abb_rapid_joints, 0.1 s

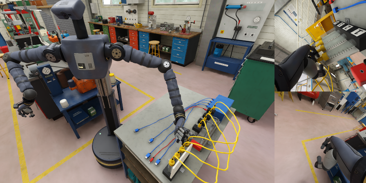R joints -13 87 -34 126 29 -81 152, 291 -481 122, 11 3 -99, -4 -100 -4, 17, tips 17 25 106, 17 69 108, 6 43 74, -10 40 66, -21 40 59. L joints 5 74 -53 64 -116 -50 117, 496 650 168, 82 56 -11, -56 82 -5, 16, tips 17 -25 106, 17 -70 108, 6 -43 75, -10 -41 62, -22 -40 58. Torso joints 894. Base. Camera 901 412 807, -81 -7 -59, -6 100 -4
T_ROB_R: MoveAbsJ [-13.3,87.4,-34.4,125.7,29.1,-81.0,152.2], vmax, fine, tool0;
T_ROB_R: g_MoveTo 16.7;
T_ROB_R: Set_thumb [17.1,24.7,106.2];
T_ROB_R: Set_index [17.0,69.2,108.0];
T_ROB_R: Set_middle [6.1,43.5,74.2];
T_ROB_R: Set_ring [-9.6,40.0,65.9];
T_ROB_R: Set_little [-21.4,39.5,59.2];
T_ROB_L: MoveAbsJ [5.3,74.3,-52.6,63.8,-115.6,-49.6,116.7], vmax, fine, tool0;
T_ROB_L: g_MoveTo 16.3;
T_ROB_L: Set_thumb [17.0,-25.0,106.4];
T_ROB_L: Set_index [16.9,-69.6,107.6];
T_ROB_L: Set_middle [5.9,-42.9,74.8];
T_ROB_L: Set_ring [-9.9,-41.0,61.8];
T_ROB_L: Set_little [-21.8,-39.7,57.6];
Set_torso [894.3];
Set_base [0.0,0.0,0.0];

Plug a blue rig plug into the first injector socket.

T_ROB_R: MoveAbsJ [-13.3,87.4,-34.4,125.7,29.1,-80.9,152.3], vmax, fine, tool0;
T_ROB_R: Set_thumb [17.0,24.5,106.3];
T_ROB_R: Set_index [17.1,69.6,107.8];
T_ROB_R: Set_middle [6.2,43.6,74.2];
T_ROB_R: Set_ring [-9.6,40.0,65.8];
T_ROB_R: Set_little [-21.2,39.5,59.0];
T_ROB_L: MoveAbsJ [4.6,74.8,-52.4,64.9,-114.7,-49.7,115.8], vmax, fine, tool0;
T_ROB_L: Set_thumb [16.8,-25.4,106.5];
T_ROB_L: Set_index [16.9,-69.6,107.8];
T_ROB_L: Set_middle [5.9,-42.8,75.0];
T_ROB_L: Set_ring [-9.9,-41.1,63.4];
T_ROB_L: Set_little [-21.3,-39.4,58.7];
